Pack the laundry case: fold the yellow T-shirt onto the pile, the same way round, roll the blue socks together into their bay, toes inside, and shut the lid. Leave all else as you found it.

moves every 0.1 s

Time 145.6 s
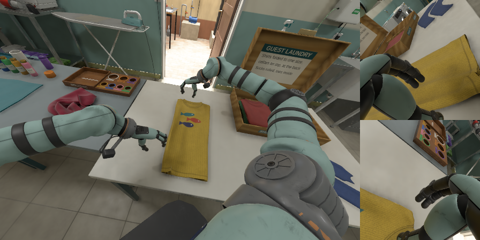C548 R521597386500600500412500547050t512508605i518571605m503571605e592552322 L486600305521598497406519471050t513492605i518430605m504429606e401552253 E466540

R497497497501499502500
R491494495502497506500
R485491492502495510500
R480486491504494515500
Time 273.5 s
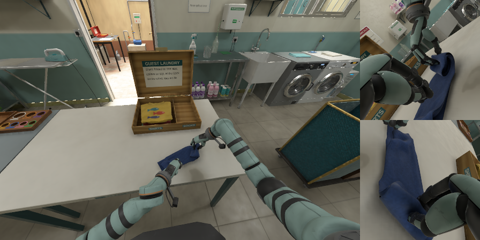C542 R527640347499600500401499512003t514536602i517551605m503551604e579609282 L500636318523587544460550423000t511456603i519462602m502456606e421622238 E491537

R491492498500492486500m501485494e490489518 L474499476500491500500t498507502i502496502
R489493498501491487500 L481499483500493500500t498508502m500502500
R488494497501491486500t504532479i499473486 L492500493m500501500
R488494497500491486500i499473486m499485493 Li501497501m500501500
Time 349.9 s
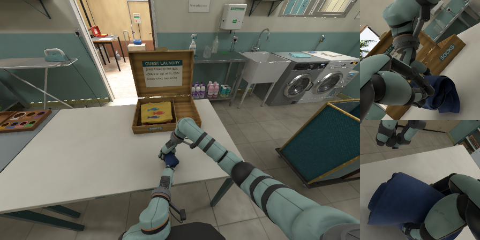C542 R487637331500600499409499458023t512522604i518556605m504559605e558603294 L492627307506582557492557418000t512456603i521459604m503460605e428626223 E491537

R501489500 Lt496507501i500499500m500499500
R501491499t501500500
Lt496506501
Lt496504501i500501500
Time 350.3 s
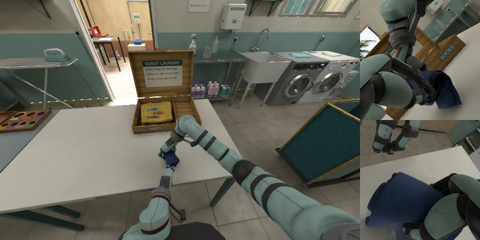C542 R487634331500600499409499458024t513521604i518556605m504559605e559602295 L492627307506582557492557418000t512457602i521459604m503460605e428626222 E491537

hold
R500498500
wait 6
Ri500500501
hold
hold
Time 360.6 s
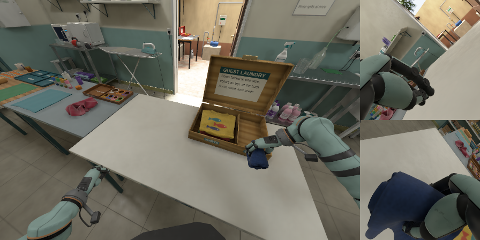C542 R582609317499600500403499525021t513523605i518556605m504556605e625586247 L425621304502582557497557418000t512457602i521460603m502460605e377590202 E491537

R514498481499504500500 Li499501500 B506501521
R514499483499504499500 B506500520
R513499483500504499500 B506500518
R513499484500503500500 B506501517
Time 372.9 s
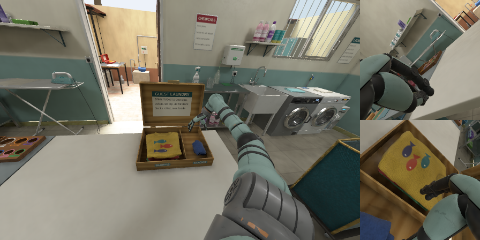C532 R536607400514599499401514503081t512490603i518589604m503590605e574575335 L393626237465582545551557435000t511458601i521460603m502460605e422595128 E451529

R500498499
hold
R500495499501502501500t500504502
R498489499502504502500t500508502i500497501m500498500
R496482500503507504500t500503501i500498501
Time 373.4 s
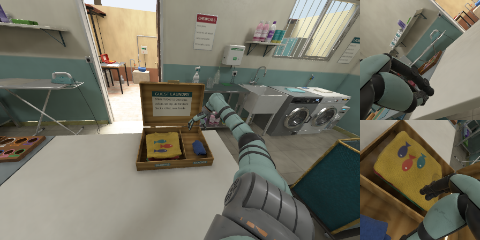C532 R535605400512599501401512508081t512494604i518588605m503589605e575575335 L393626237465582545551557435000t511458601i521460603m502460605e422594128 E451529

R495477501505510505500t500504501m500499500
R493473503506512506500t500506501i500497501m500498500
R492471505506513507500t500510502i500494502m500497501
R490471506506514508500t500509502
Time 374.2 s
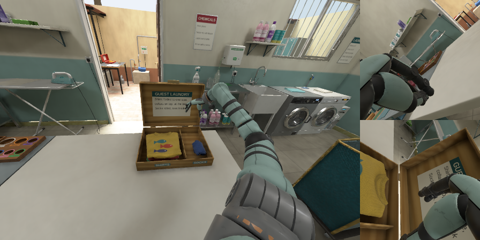C532 R526582407495598517411488545078t512495605i518584606m503586606e580571332 L393626237465582545551557435000t511458601i521460603m502460605e422595128 E451529

R486470511507515508500m500496500e495498504 Lt495505500
R484469512507515508500i500499499m500496500e492497506
R482469514507515508500
R480469517508515507500 Lt495504501i501500500
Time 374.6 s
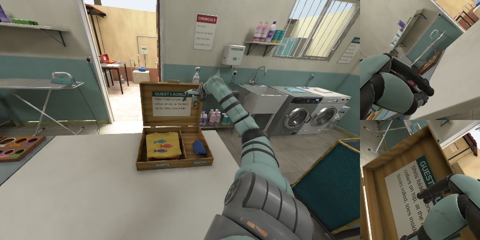C532 R518567415489595530429471564070t513498605i517579607m503581605e577569335 L393626237465582545551557435000t511459600i521460603m502461605e422595128 E451529

R479469519508515507500i500504498
R479470520508514508500t500504501i500505499m500499500
R480474521508514508500t499500500i500506498
R481478521507515508500i500502499
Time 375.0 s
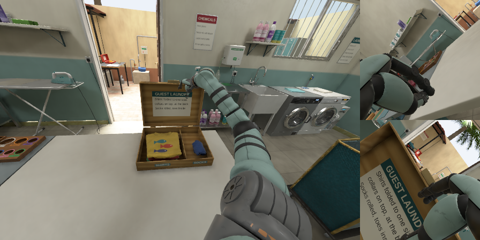C532 R509556425487589543448457574069t513499605i517582606m503580605e569564340 L393626237465582545551557435000t512459600i521460603m502461605e422595128 E451529

R482482521507514508500t500498500i500500499 Li499500500
R484485522507513507500t500503500i500495499m500496500
R485487523506512506500t500503500i500505499m500499500
R485490524506511505500t500507501i500503499m500498500
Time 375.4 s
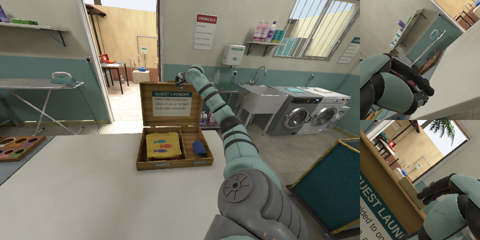C532 R501549436487584553468446578066t513501605i517581606m503578605e556563345 L393625237465582545551557435000t511459600i521460603m502461605e422594128 E451529

R486492525506510505500t500501500i501503499m500499500
R487493525505510505500i501497499
R488494523505510504500t500496499i500498499
R490496520505508504500t500502500i500504499m500499500
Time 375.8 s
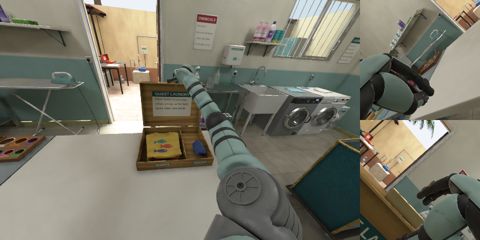C532 R496547447489579561484438577065t512501605i518579606m503577605e542561348 L394626237465582545551557435000t511459600i521460603m502461605e422594128 E451529

R493498515504506503500t500500499i500504499
R496499509502504501500t500501500i500498499
R499499503501502500500i500497500
Ri500497500
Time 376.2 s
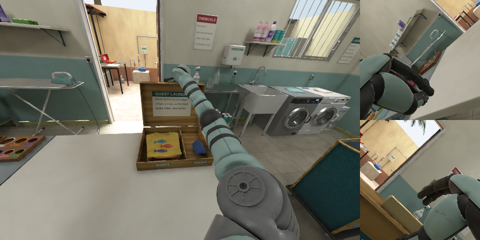C532 R494546451491577563489436576064t513502605i518580606m503577605e536559348 L394626237465582545551557435000t511459600i521460603m502461605e422594128 E451529

Rt500502500i500501500m500499500
Rt500507500i500497500m500498500
Rt500500499m500500499
Rt500498500m500501500
R500499498m500501500
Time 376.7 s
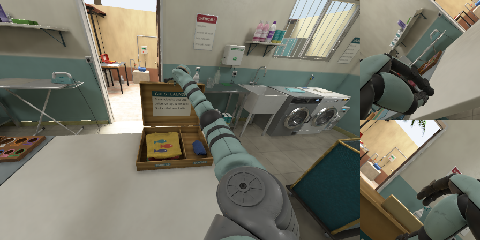C532 R494546451491577563489436576059t513505604i518577606m504576605e536559348 L394625237465582545551557435000t511459600i521460603m502461605e422594128 E451529

hold
hold
hold
R500499501
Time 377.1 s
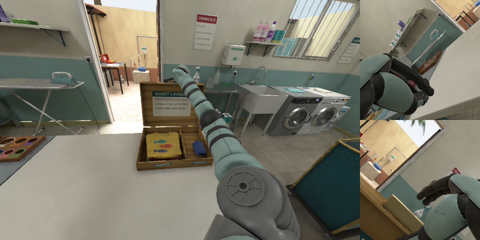C532 R494547451491577563489436576062t512502605i518577606m503577605e536559348 L394625237465582545551557435000t511459600i521460603m502461605e422594128 E451529

R500500503
R499501505
R499502506
R500505505
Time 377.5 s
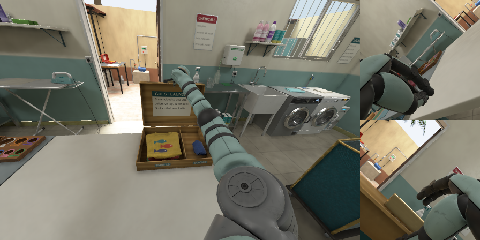C532 R494548454491577563489436576062t512502605i518577606m503577605e533557348 L394626237465582545551557435000t511459600i521460603m502461605e422594128 E451529

R500506504
R500507502
R501509500
R501511499
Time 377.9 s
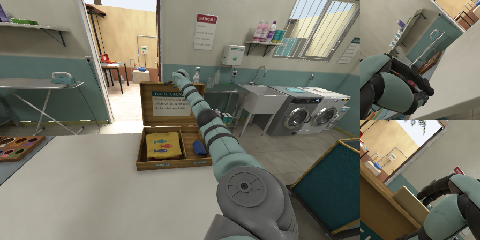C532 R494553456491577563489436576062t512502605i518577606m503577605e532558348 L394625237465582545551557435000t511459600i521460603m502461605e422594128 E451529

R500511499
R500509499
R500506499
R501502499
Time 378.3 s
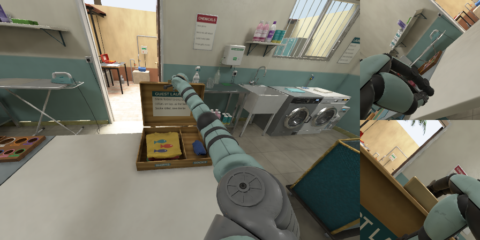C532 R493557456491577563489436576062t512502605i518577606m503577605e533561348 L394625237465582545551557435000t511459600i521460603m502461605e422594128 E451529

R501499498
R501498498
hold
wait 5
R501496496t500501500i500501500m500499500
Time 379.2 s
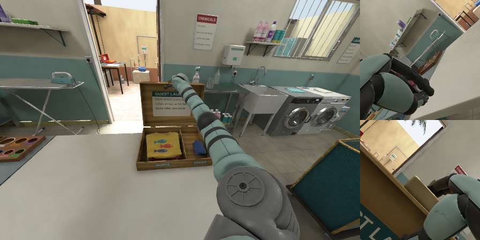C532 R494557456491577563489436576062t512502605i518577606m503577605e533561348 L394625237465582545551557435000t511459600i521460603m502461605e422594128 E451529

R501495493499500500500t500506500i500498500m500498500
R501494491498500500500t500503500i500497500
R502494489497500500500t500503500i500498500
R503494487496500500500t500507500i500496500m500496500
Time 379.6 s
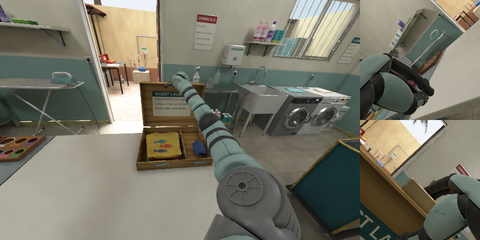C532 R494556453491579561489438578057t512505605i518575606m504575605e536562348 L394625237465582545551557435000t511459600i521460603m502461605e422594128 E451529

R503493486496500499500t500506500m500497500
R502493486497500499500t501508500i500495500m500497500
R502493486497500500500t500502500i500498500m500499500
R503494485496500499500t500503500i500497500m500499500
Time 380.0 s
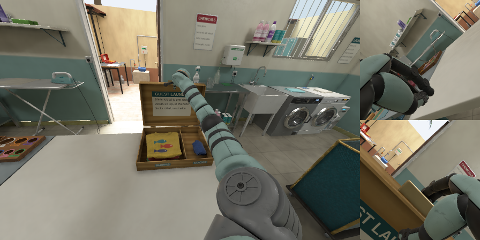C532 R495554448492581557489442581047t513512605i518572606m504572605e539564348 L394625237465582545551557435000t511459600i521460603m502461605e422594128 E451529

R503494485496500499500t500499500i500499500m500500499
R502494486496500499500t500502500i500498500m500499500
R502495487496500499500t500499500i500501500m500501500
R502496487496500500500t500502500i500499500m500499500
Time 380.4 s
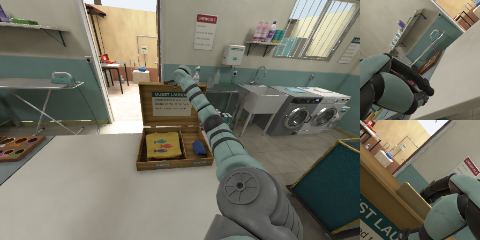C532 R496552442493585552488447584046t513513605i518571606m504571605e541564347 L394625237465582545551557435000t511459600i521460603m502461605e422594128 E451529

R502496487496500500500t500498500i500501500m500501500
R503495487496500499500t500501500i500498500m500499500
R503495486496500499500t500498500i500501500m500501500
R502496486496500499500t500502500i500498500m500499500
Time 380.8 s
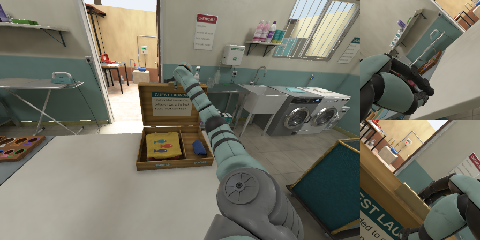C532 R497551436493588547487452587046t513513605i518571606m504571605e542565347 L394625237465582545551557435000t511459600i521460603m502461605e422594128 E451529

R502497487496500500500i500498500
R502498487495500500500t500509499i500491500m500493500
R503499486496500499500i500492499
R503499486499500500500t500508498i500492499m500493499
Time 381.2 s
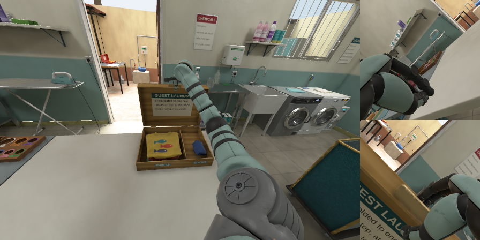C532 R497551430494591541487459590035t513519604i518565606m504567605e543566347 L394626237465582545551557435000t511459600i521460603m502461605e422594128 E451529

R502500486502500500500t501507499i500493499m500493500
R502501486503500500500t501506499i500494500m500494500
R503501486503500501500t500505499i500495499m500495499
R503502486503500501500t500505499i500495499m500495499
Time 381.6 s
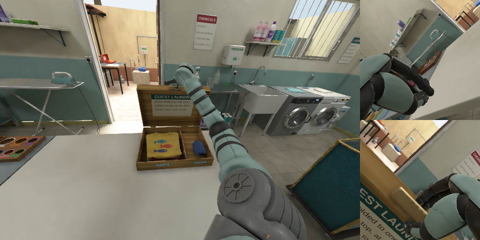C532 R498552424493589545487455588020t514526603i518558605m504559605e548570346 L394625237465582545551557435000t511459600i521460603m502461605e422594128 E451529

R502502486503500500500t500504499i500495499m500496499
R502502487502500500500m500497500
R502501489502500500500t499492502i500503501m500502501
R501500492e507502498
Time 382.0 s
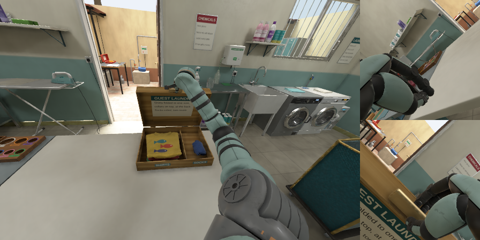C532 R499553419493587549488451586014t513528602i518555604m504556604e551574344 L393626237465582545551557435000t511459600i521460603m502461605e422594128 E451529

R501500495501500500500
Rt500496501m500501501
hold
hold
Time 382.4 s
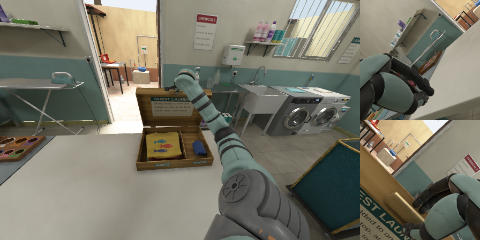C532 R499554418493587549488450586026t513520604i518558605m504559605e553574344 L393625237465582545551557435000t511459600i521460603m502461605e422594128 E451529

hold
R501499495501500501500
R502499492502500501500
R502501488504500500500
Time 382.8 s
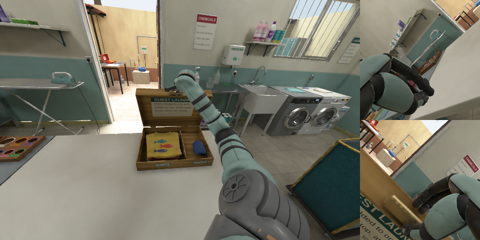C532 R499554416493586551488449585026t513520605i518558605m504559605e554575343 L394625237465582545551557435000t511459600i521460603m502461605e422594128 E451529

R503504484505500501500
R504505482506500501500
R503506481506500501500
R503508479507500501500
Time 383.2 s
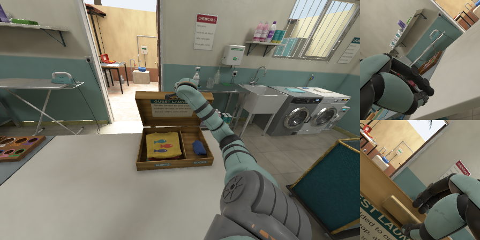C532 R500556410492581557488442581026t513520605i518558605m504559605e559581340 L393625237465582545551557435000t511459600i521460603m502461605e422594128 E451529

R503510478507500501500t500499500i500501501m500501500
R504510479507500501500
R504509480508500501500t500498500i500502500m500503500 Lm500499500
R503510480508500501500t500496500i500504500m500504500
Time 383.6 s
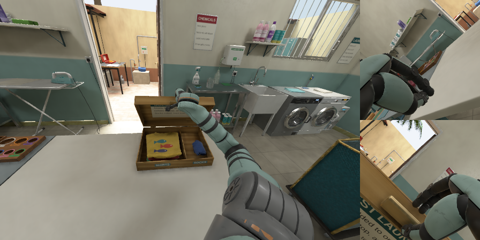C532 R501561401490573568490432572029t513518605i518560606m504560605e565589334 L393625237465582545551557435000t511459600i521460603m503461605e422594128 E451529

R503510481507500501500t500498500i500502500m500502500
R503510482507500501500t500494500i500505500m500505500
R503510482508500501500t500497500i500502500m500502500e513512486
R503511483508501501500t500492499i500507500m500506500e513511485
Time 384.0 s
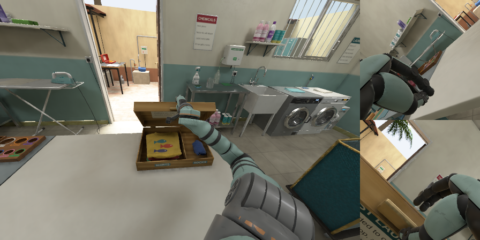C532 R503566393489564576491423564039t513512605i518564606m504564606e571595327 L393625237465582545551557435000t511459600i521460603m503461604e422594128 E451529

R503512483508500501500t500497499i500502500m500502500
R503512483508500501500t500493499i500506500m500506500
R503512484507500501500t500497500i500502500m500503500
R503512484507500501500t500492500i500508500m500508500
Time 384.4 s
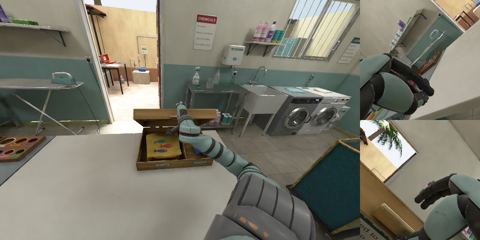C532 R503572386488555583492416554052t513505604i518569606m503569606e575601320 L393626237465582545551557435000t511459600i521460603m503461604e422595128 E451529

R503513484508500501500t500497500i500504500m500503500
R503512486508500502500t500494500i500507500m500507500e510507484
R503511487507500502500t500497500m500504500e509506486
R502511488506500501500t500495500i500506500m500506500e507506487 Lt495504501
